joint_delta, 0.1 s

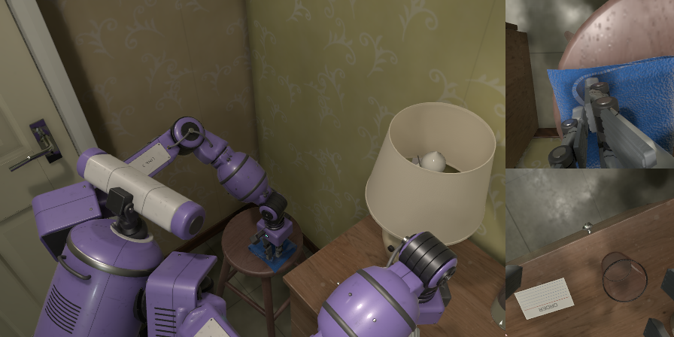R joints 103 146 -51 88 -58 112 -145, 333 -590 1004, -3 4 -100, 77 63 0, 128. L joints 135 31 -118 87 97 -51 78, 595 -86 492, 0 0 -100, 7 100 0, 6. Torso joints 154. Camera -132 -687 1947, 50 46 -74, 62 -78 -7

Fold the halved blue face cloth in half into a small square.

L507498505508501494499502
